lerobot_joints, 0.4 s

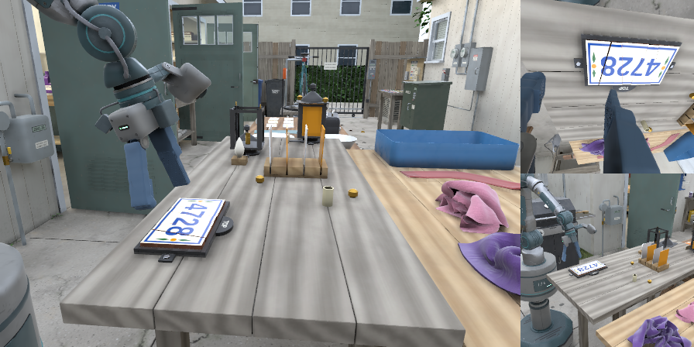R joints -21 -4 134 3 31 33, 412 150 124, 31 14 -94, 23 95 22, 86. Torso joints 83. Base. Camera 586 -411 310, -5 96 -29, 100 5 0
{"j1.pos": -20.5, "j2.pos": -3.9, "j3.pos": 133.5, "j4.pos": 3.2, "j5.pos": 30.7, "j6.pos": 33.2, "grip.pos": 96, "t1.pos": 82.9, "forward.pos": 0.0, "left.pos": 0.0, "turn_left.pos": 0.0}

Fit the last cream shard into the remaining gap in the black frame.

{"j1.pos": -21.6, "j2.pos": -6.1, "j3.pos": 132.9, "j4.pos": -0.3, "j5.pos": 31.9, "j6.pos": 36.8, "grip.pos": 100, "t1.pos": 82.8, "forward.pos": 0.0, "left.pos": 0.0, "turn_left.pos": 0.0}
